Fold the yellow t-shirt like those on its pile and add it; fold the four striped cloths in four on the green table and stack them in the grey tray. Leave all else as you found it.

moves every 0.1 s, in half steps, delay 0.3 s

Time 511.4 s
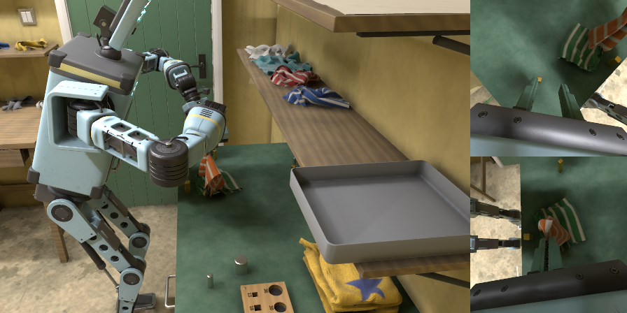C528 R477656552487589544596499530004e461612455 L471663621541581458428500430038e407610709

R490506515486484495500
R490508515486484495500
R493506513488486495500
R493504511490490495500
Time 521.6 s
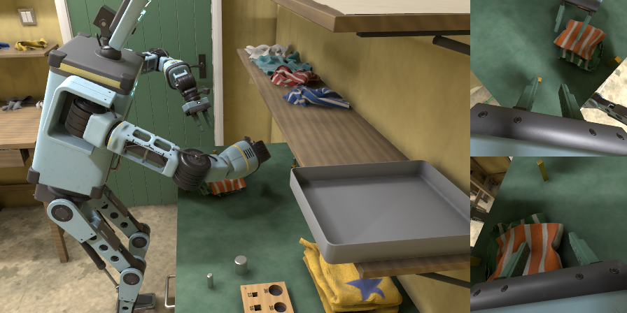C528 R498693578457570556586513550071e468639493 L471663621541581458428500430038e407610709

hold
R500502500
R500504500
R500506500
R500506500
R500506500
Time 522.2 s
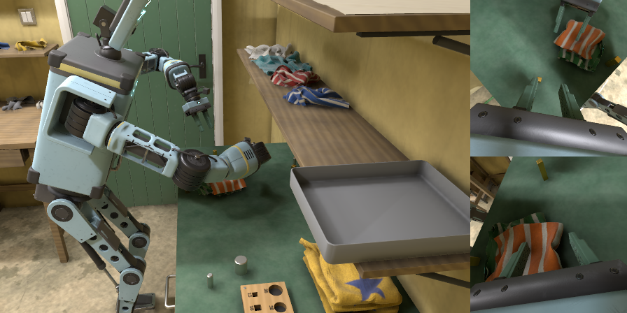C528 R498693577456570557586513550071e468639493 L471663621541581458428500430038e407610709

R500506500
R500506500
R500506500
R500506500
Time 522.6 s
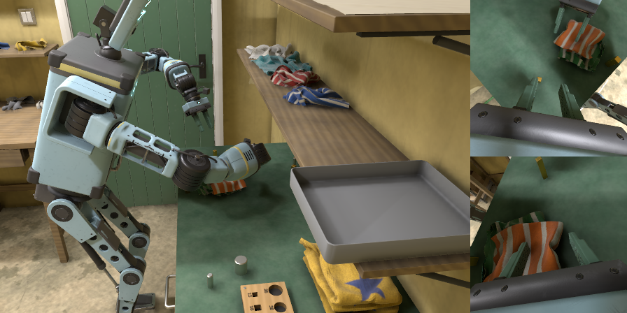C528 R498694577456570557586513550071e468640494 L471663621541581458428500431038e407610709

R500506500
R500506500
R500506500
R500506500
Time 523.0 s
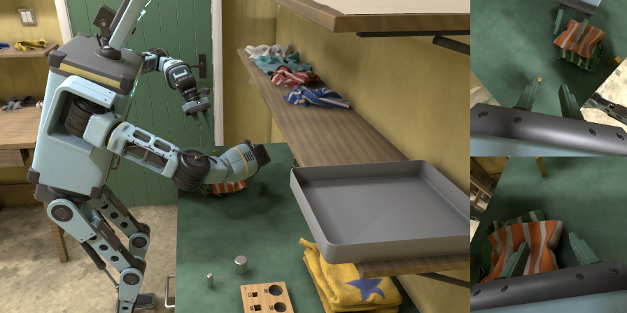C528 R498696578456570557586513550071e468640494 L471663621541581458428500431038e407610709

R500506500
hold
hold
hold
hold
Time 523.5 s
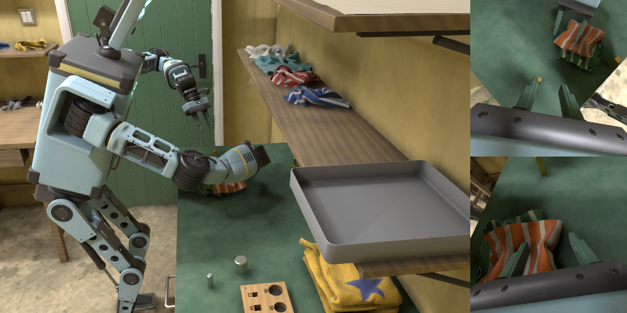C528 R498696578457570557586513550071e468641495 L471663621541581458428501431038e407610709

R498506498498500502494
R496504498
R494504495498500504489
R492504495
R492506495498500504494
R490506495
R490504495496500504494
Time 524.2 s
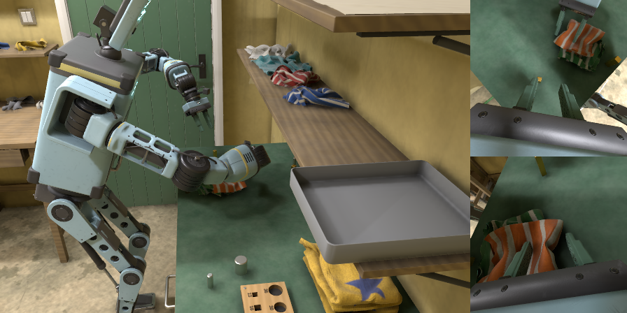C528 R498697577456570557586514550060e468641494 L471663621541581458428500430038e407610709

R488506495495500506500
R490506495495500506493
R490506495
R488504495497498506495
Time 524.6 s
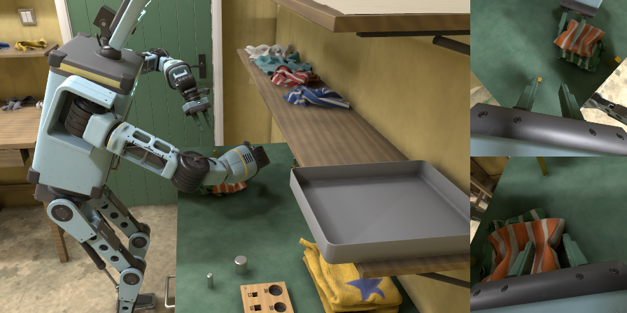C528 R497697577456570556586515549049e467641493 L471663621541581458428500431038e407610709

R488504495495498508500
R490504495495498506494
R490506495495500506500
R490504495495500506494
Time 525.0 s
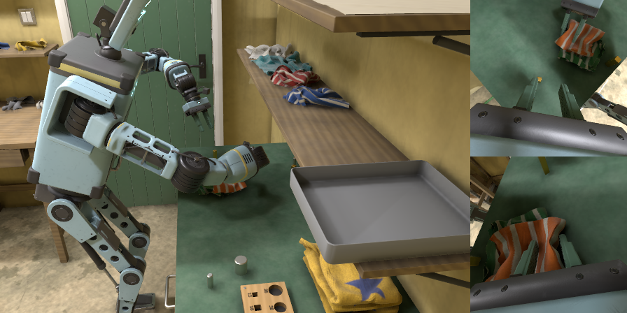C528 R496697576454569556586518549038e467641493 L471663621541581458428500431038e407610709

R488504495495498506500
R490504495497498506495
R490504497497500506500
R490504497497500506494
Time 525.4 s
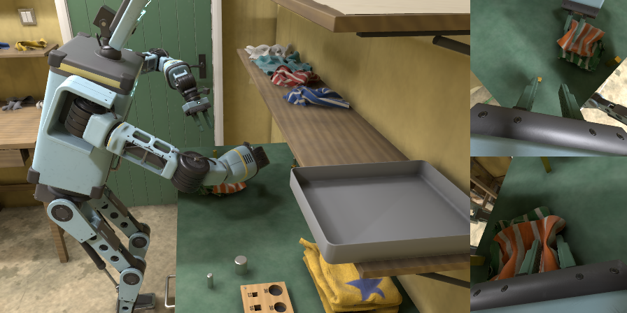C528 R495697575452569554585521548027e467641493 L471663621541581458428500430038e407610709

R490504495
R492504495498498502494
R492504495
R492504497498500500493
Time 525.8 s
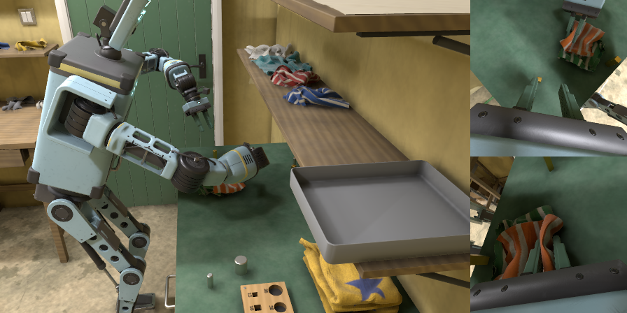C528 R493697575450568553584525548017e467641493 L471663621541581458428500431038e407610709

R492504497500500500493
hold
R494506499
hold
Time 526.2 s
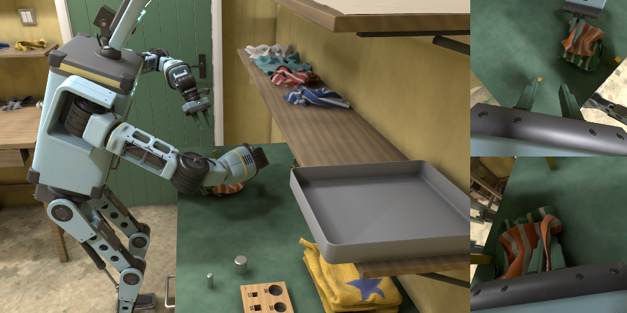C528 R493696574450568553584525548007e467641492 L471663621541581458428500431038e407610709

hold
R496504500
hold
hold
hold
hold
hold
R496504500
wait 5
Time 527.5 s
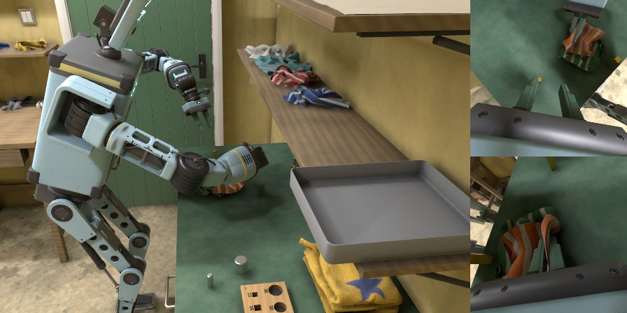C528 R492696574449568553584525548006e467641492 L471663621541581458428500430038e407610709

hold
R496504500
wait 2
R496506500498500500490
hold
R496506500
hold
R498506502
hold
